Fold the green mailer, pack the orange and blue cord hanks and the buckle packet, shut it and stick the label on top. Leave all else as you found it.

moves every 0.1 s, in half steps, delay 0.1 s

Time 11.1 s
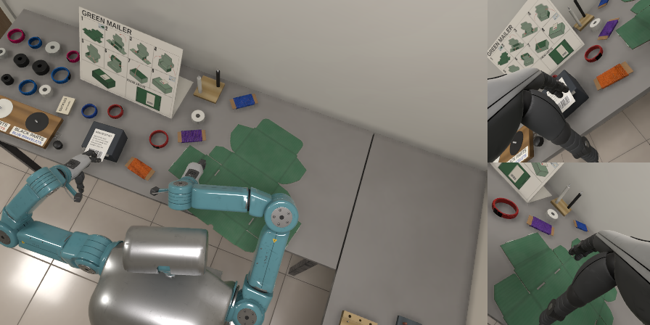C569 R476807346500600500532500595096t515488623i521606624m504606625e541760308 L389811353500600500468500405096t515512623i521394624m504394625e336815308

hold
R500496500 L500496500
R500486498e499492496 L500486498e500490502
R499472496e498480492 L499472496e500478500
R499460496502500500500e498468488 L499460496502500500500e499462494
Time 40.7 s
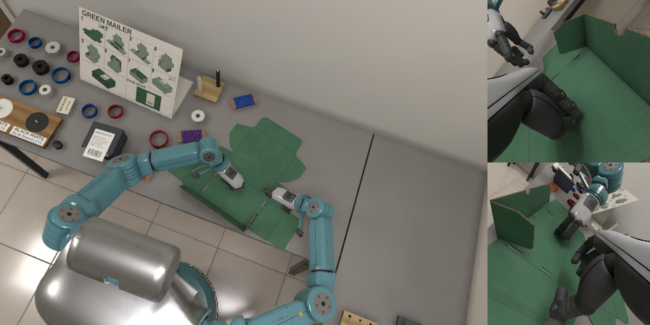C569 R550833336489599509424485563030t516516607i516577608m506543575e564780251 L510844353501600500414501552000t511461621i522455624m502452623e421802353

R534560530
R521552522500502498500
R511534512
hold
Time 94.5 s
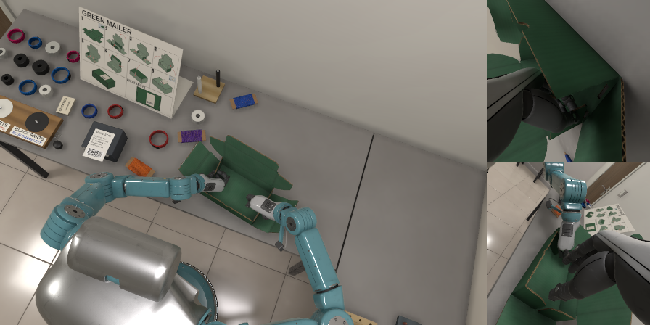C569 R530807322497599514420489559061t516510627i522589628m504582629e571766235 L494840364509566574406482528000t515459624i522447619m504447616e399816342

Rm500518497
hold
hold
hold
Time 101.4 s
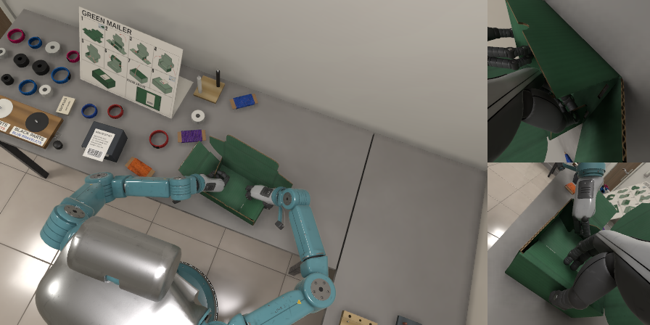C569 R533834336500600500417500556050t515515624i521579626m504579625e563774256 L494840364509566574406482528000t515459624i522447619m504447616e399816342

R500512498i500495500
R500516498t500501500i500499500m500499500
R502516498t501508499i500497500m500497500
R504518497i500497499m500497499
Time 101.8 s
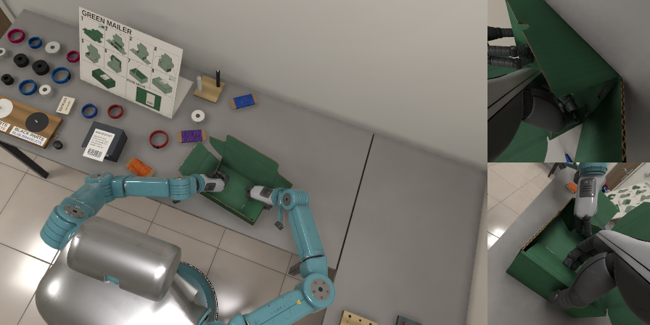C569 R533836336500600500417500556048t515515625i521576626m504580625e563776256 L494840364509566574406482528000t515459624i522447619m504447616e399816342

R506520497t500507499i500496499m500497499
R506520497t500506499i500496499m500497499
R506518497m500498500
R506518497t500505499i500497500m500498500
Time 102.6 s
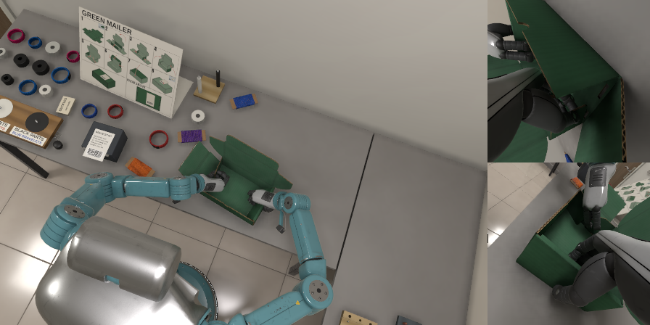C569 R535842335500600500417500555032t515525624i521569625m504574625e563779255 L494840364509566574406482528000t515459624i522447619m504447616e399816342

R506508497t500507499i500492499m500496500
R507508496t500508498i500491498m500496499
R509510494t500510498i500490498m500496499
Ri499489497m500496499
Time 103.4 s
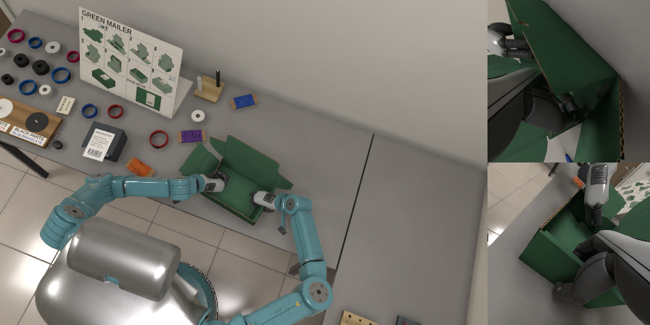C569 R536843334499600501417499556024t515529623i521567625m504569624e563779254 L494840364509566574406482528000t515459624i522447619m504447616e399816342

Rt501513496i500486496
Rt501514496i499485496m500494498
Rt501515495i499485495
Rt501516495i499484495
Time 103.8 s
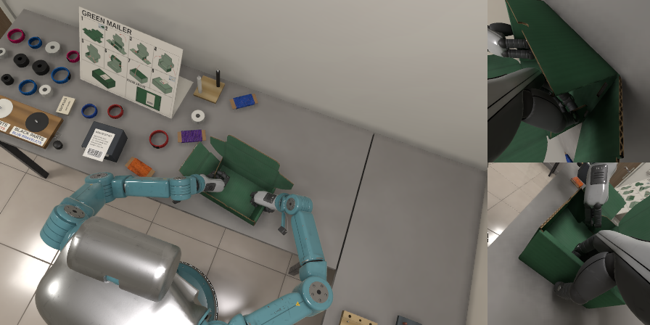C569 R536843334499600501417499556023t515530623i521567625m504568625e563779254 L494840364509566574406482528000t515459624i522447619m504447616e399816342

Rt502517495m500494498
Rt502518494i499484495
hold
Rt502520493i499482494m501493497
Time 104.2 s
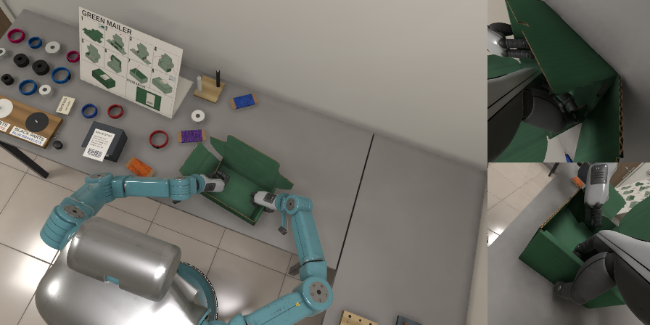C569 R536843334499600501417499556022t515530623i521566625m504568624e563779254 L494840364509566574406482528000t515459624i522447619m504447616e399816342

hold
Rt502522492i500481493m500492497
Rt502523492i500482494m500493498
Rt503523492i500482494m500494499
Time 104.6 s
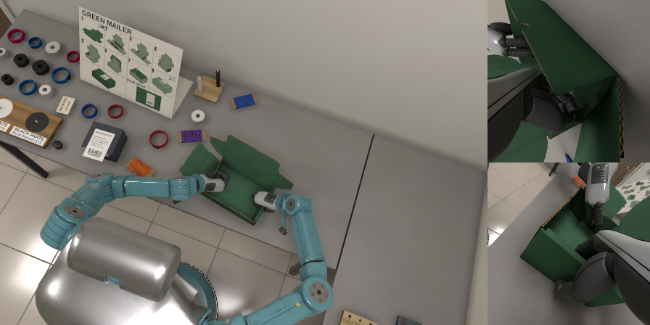C569 R537843333500600500417499556014t515533622i521561623m504563622e563779254 L494840364509566574406482528000t515459624i522447619m504447616e399816342

Rt503523491i499483494m500494499
Rt502522491i499484494m500495499
Rt502522490i499483493m500495499
R498502500t503524489i500482492m500494498
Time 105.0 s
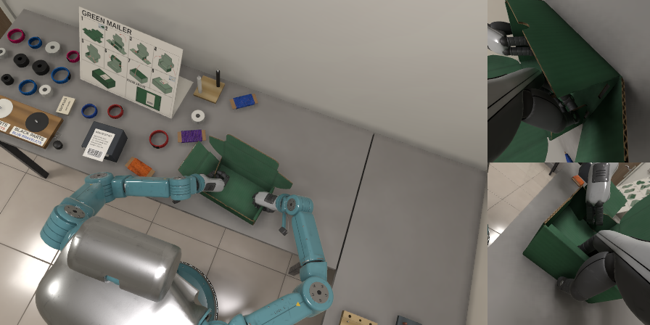C569 R537843333500600500417500556004t515538622i520556623m504558622e563779254 L494840364509566574406482528000t515459624i522447619m504447616e399816342

Rt503526489i499481492m500493498
Rt503527487i497480491m500492497
Rt501530486
Rt502531485i493481490
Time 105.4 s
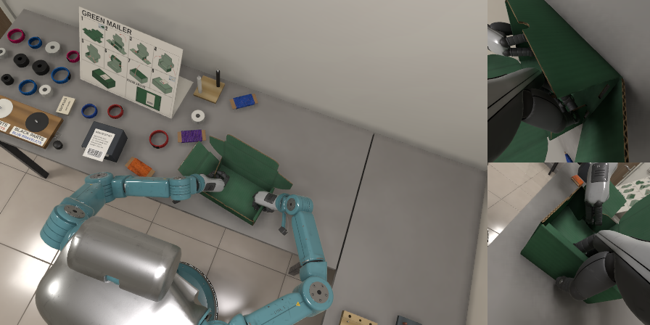C569 R537843334500600500417500556004t517537622i527555624m504556622e563779254 L494840364509566574406482528000t515459624i522447619m504447616e399816342

Ri499479489m501492496
Lt507468483i498515492
Lt503484494i499507497m501505497
R500506502 Lt500501500i501500500m500500501
R500508502i500478489m500491495 L500500502498502500500i500499500m500499500
L500500502493506497500t500501499i500498500m499498500
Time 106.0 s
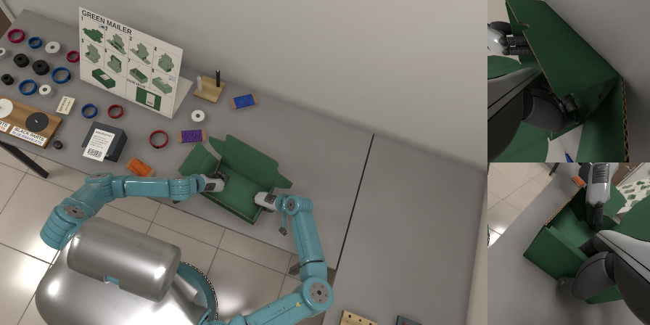C569 R537843333500600500417500556003t514538622i519556624m504557623e563779254 L494839364509566574406482528000t515460624i522447619m504447616e399816342

L498496502489508496500t500501499i500498500m500497500
L496494503487510494500t500502500i500497501m500496501
L499494504485512495500t500515500i500484504m500486505
L499494506485512495500t500521501i500476505m500479507
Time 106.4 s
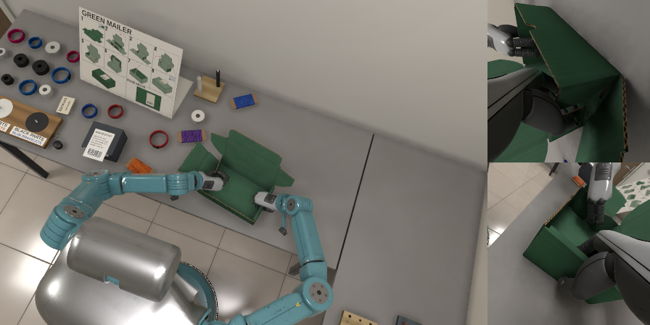C569 R537843333500600500417500556003t514538622i521555624m504557622e563779254 L494839364514571569407486534003t515462623i522444620m504444617e396814344

L499486504483510497500t500520500i500476504m500477506
Rt506530485i498479489m501490495 L494476503479508498500i499486502m500485504
L492462502471506500500t500506500i499495501m500494502
L490452502465506501500i499500500m500500501
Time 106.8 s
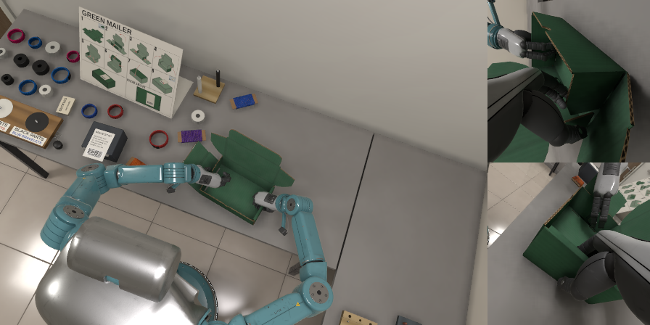C569 R537843333500600500417500556003t514538622i521555624m504557622e563779254 L494836364521579558409493542049t515483624i522419625m504420624e393810349

L492452502467504500500i500503500
L492462502474504501500i500503500
L496478501484502501500
Rm501489494 L498490500
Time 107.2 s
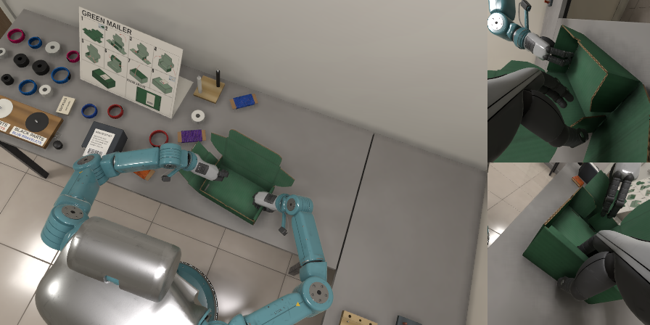C569 R537843333500600500417500556003t514538622i521555624m504557622e563779254 L492827364522589539411503545051t515486624i521420625m504420625e393805354

L500500500498500500500
hold
hold
hold
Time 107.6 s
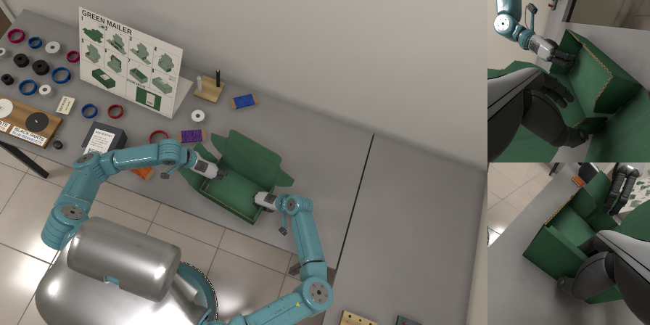C569 R537843333500600500417500556003t514538622i521555624m504557622e563779254 L492826364522591536411504546050t515486624i521421625m504420625e393804355

hold
L502500500
L502500498
Rt506530486i498479490m501488493
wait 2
L500498502
L498488502492502500500
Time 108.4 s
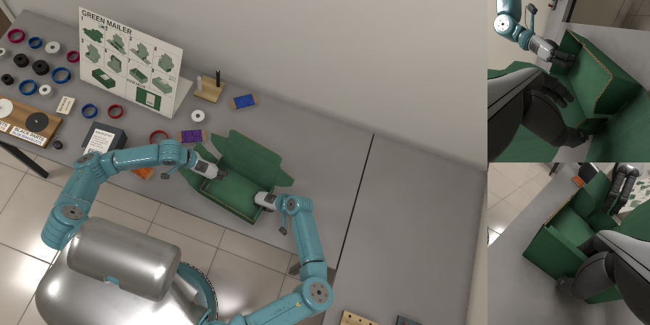C569 R537843334500600500417500556003t515538623i522555624m505556622e563779254 L492826363522591536411504546050t515486624i521421625m504420625e393804355

L495474505485502499500
L489460508475504499500
L488448511467506498500
L484444513465506499500
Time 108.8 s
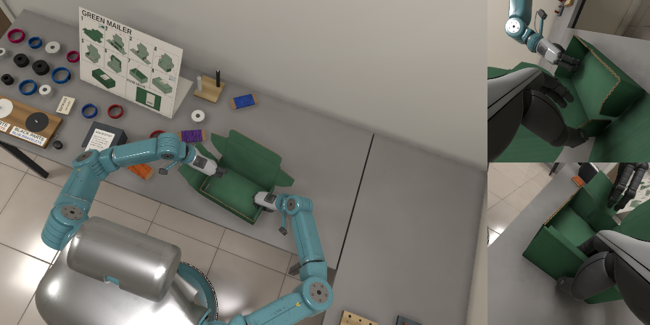C569 R537843334500600500417500556003t515538623i522555624m505557622e563779254 L491821364523594526412509547050t515486624i521421625m504420625e393802356

L474448515467506498500
L454458525473506499500
Rm500487492 L432470538478506500500
L417482547482504500500
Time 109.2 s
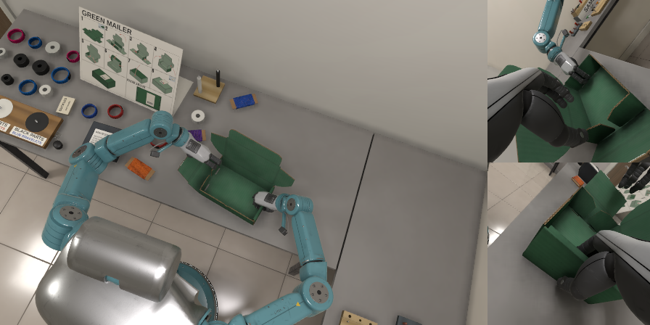C569 R537843334500600500417500556003t515538623i522555624m505557622e563779254 L485810366525597503414521547050t515486624i521421625m504420625e391797360

L410492550484504501500
L414502548486504501500
L425512541488502500500
L447534531489502496500
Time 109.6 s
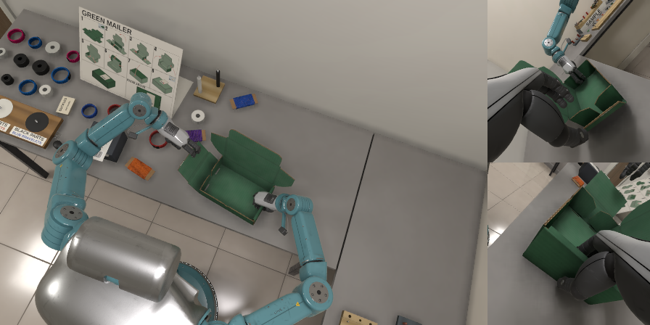C569 R537843333500600500417500555003t514537623i522555624m502556622e563779254 L467808375525596491416527547050t515486624i521421625m504420625e380793359

L467558519491502494500
L487580509492502491500
Rt507530486m503487492 L502586500492500489500
L517570493494500489500
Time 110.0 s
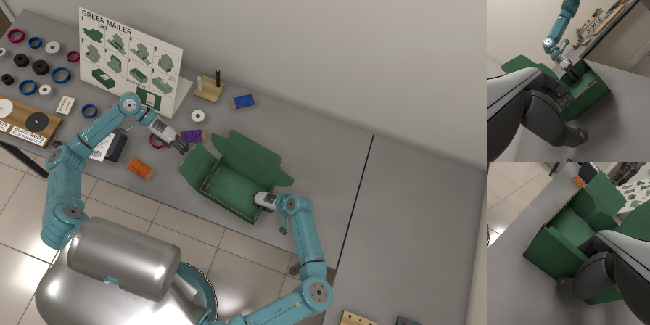C569 R537843333500600500417500555003t514537623i522555624m502556622e563779254 L459819380530594483418534546050t515486624i521421625m504420625e376797356

L529544484494500489500
L544520475494500489500
L551502470494498489500
L555496467494500489500
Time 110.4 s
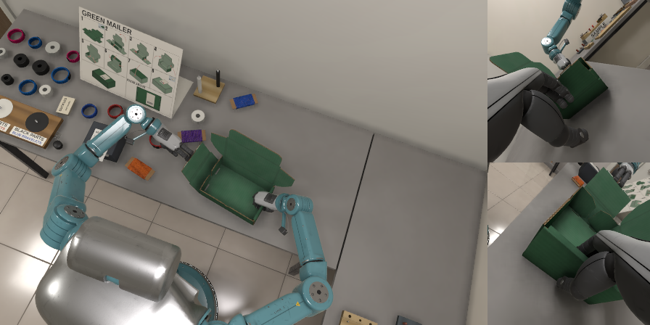C569 R537843334500600500417500556003t515537623i522555624m504556622e563779254 L464829376538590479421543544050t515486624i521421625m504421625e379804352

L557494466493500487500
L553492471493500485500
L548492472491500483500m501500500
Rm501486491 L540492478490500482500
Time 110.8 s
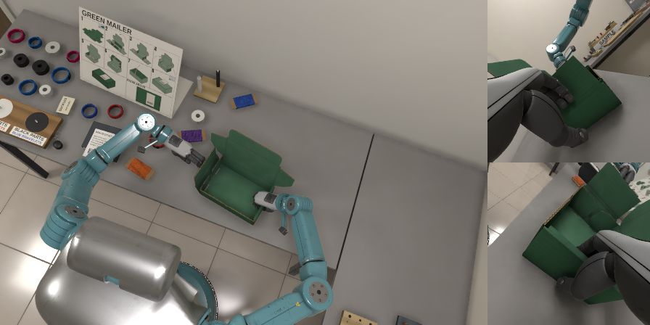C569 R537843334500600500417500556003t515537623i522555624m504556622e563779254 L476827369546585474426553541050t515486624i521421625m504421625e385808349

L535492481490498480500
L540494478493496485500
L548498472496496493500
L546500477500500502500
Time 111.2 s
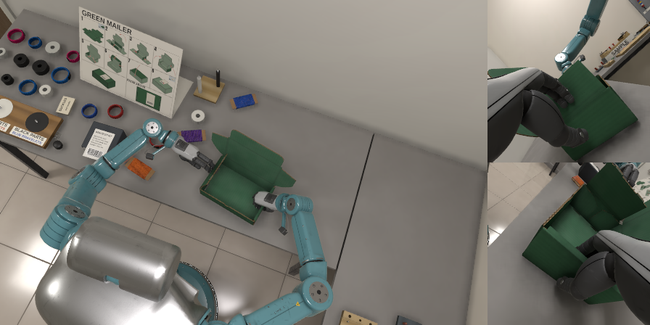C569 R537843334500600500417500556003t515537623i522554624m505556621e563779254 L484825364557577470433564537049t515486624i521424625m505421625e389812346

L540504484504504509500i500494501m499500500
L524504495
Li500496500
hold
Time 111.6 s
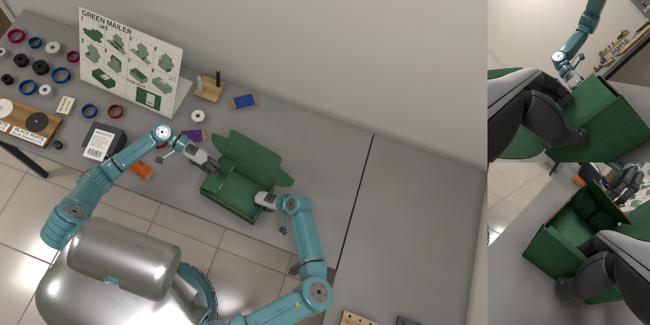C569 R537843334500600500417500556003t515537623i522554624m505555621e563779254 L492825361554578470431562538050t515486624i521420626m504421625e395813346

L502502500i500501500m500499500
hold
L502504500503500504500m500499501
L504506499506500509500
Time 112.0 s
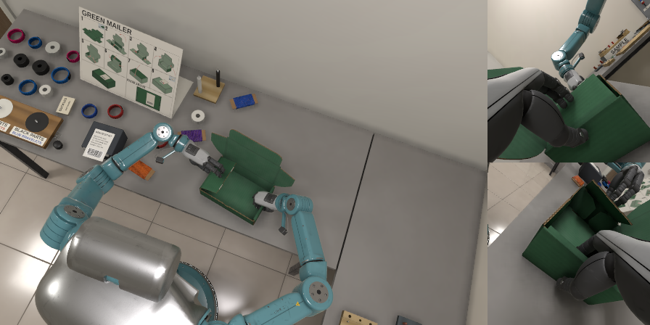C569 R537843334500600500417500556003t515537623i522554624m505555621e563779254 L492825361554579470431562538050t515486624i521419626m504421625e395813346

L508510498507500515500i500501500
L509510496510500518500
L507510496510500518500
L507510496510500518500
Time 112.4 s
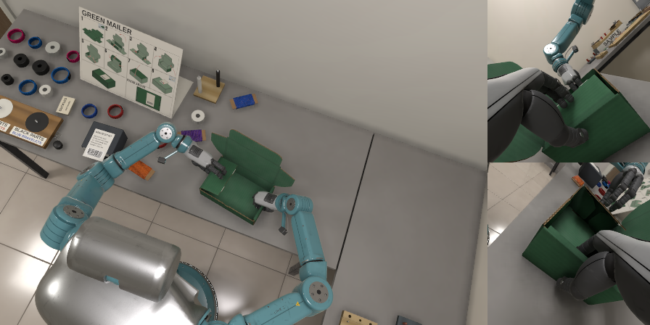C569 R537843334500600500417500556003t515537623i522554624m505555621e563779254 L493827360545586475425552542050t515486624i521420626m504421625e396811348

L508510498510500520500
L508510498510500520500
L506508499510500518500
L506508497510500518500
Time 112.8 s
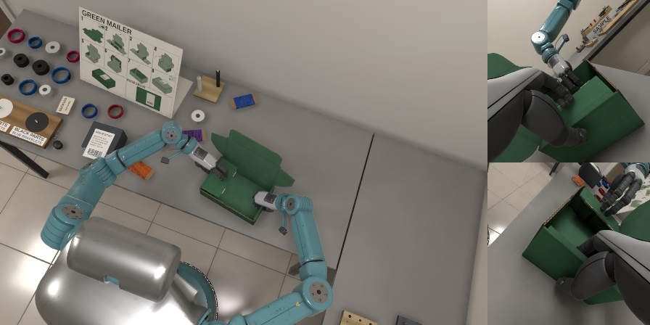C569 R537843334500600500417500556003t515537623i522554624m505555621e563779254 L494829360533593482419538545050t515486624i521420626m504420626e398808351

L506508497510502518500
L507508496510502518500
L506510499512500520500m501500500
L504512497512500520500
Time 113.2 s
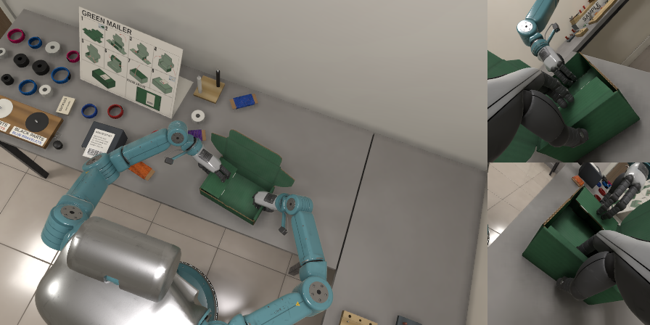C569 R537843334500600500417500556003t515537623i522554624m505555621e563779254 L494831360521597488415524548050t515486624i521420626m504420626e401805354

L504512499510500518500
L504512499510500518500
L504510499510500518500
L504510497509500517500
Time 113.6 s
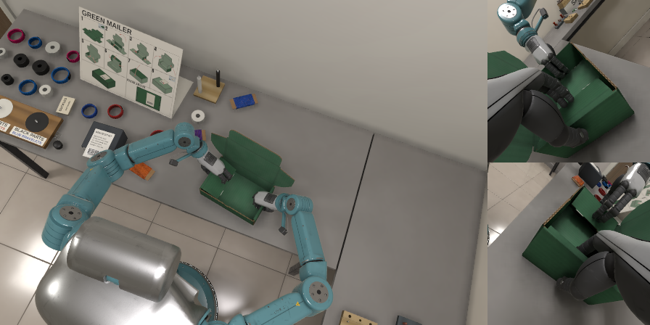C569 R537843334500600500417500556003t515537623i522554624m505555621e563779254 L494833360507600496413508549050t515486624i521420626m505420625e405802356

L504508499507500513500m499500500
hold
Rt507530486i498481490m500487491
hold
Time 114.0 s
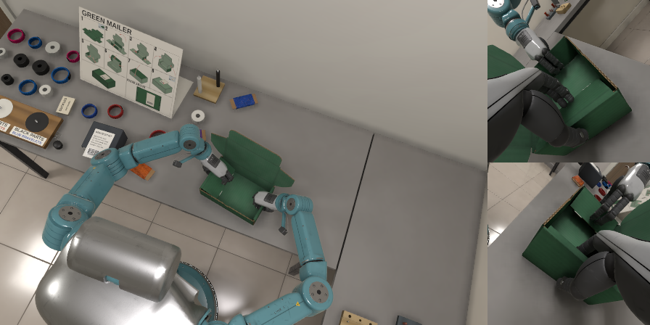C569 R537843334500600500417500556003t515537623i522554624m505555621e563779254 L495834360500600500413500549051t515486624i521420626m504420625e408801357

hold
L498508500t500497500i500503500
Ri499482491m504486491 L498512500t500495500i500505500
L498516500i500505500
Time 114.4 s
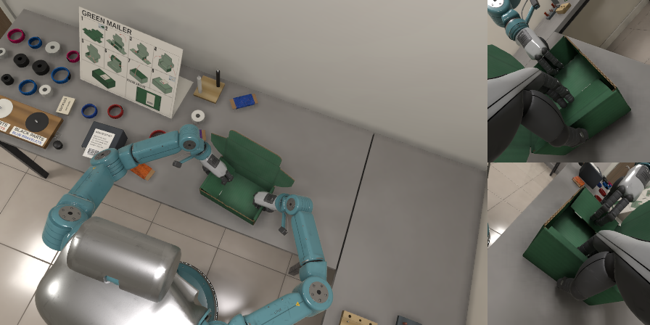C569 R537843333500600500417500555003t514537623i520554624m501556621e563779254 L494834360500600500413500549049t515485624i521422626m504420625e408801357

L498516500t500499500i500501500
Ri497481490 L496518503t501494499i500504499m500502499
R500508498 L496520503t501493499i500504499m500503499
L494520503m500503500e492500502
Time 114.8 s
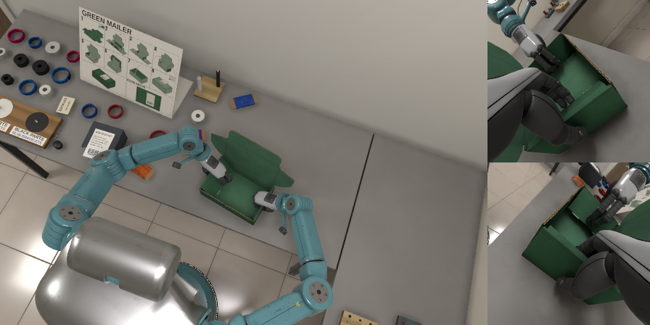C569 R537843334500600500417500555003t515537623i522554624m504555621e563779254 L494837360500600500413500549043t515482624i521425625m504421625e407802356

L494520503i500503500
L495518505t500494499i500503500m500502500
L495518505i500504500m500503500
L495516505t500496500i500504500
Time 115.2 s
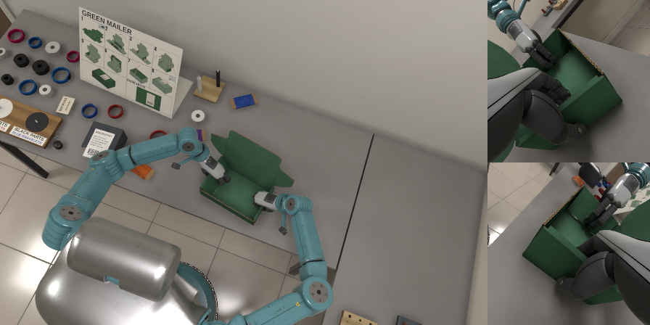C569 R537843334500600500417500555003t515537623i521554624m504555621e563779254 L493841360500600500413500549035t515476623i521428625m504424625e406802356

L494514503t500496500i500505500m500503500
L494510503t500494499i500505499m500503499
L495508505t500493499i500506499m500504500
L495506505t501492499i500506499m500504500
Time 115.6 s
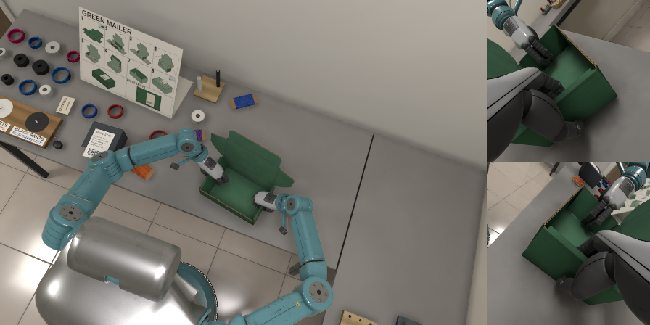C569 R537843334500600500417500555003t515537623i521554624m504555621e563779254 L491843361500600500413500549026t515471623i521432625m504428624e405803355

L495506505i500507499m500504500
L495504505t500492498i499510498m500504499
L495504505t500492498i499511498m500505499
Lt500491497i499512497
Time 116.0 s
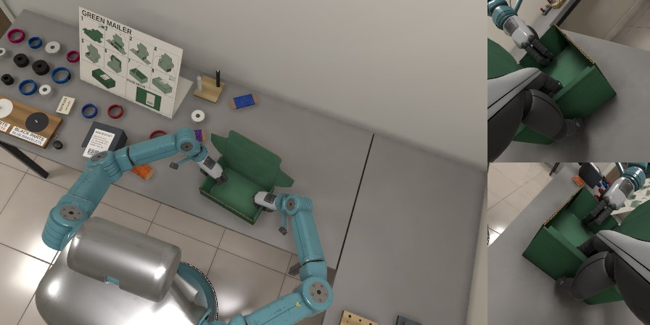C569 R537843334500600500417500555003t515537623i521554624m504555621e563779254 L491843361501600500413501549022t516468623i521432625m504430625e404803355

L494504503t501490498i500513497m500505499
Lt501489497
Lt501489497i500513497m501505499
Lt501487496i499515496m501507498
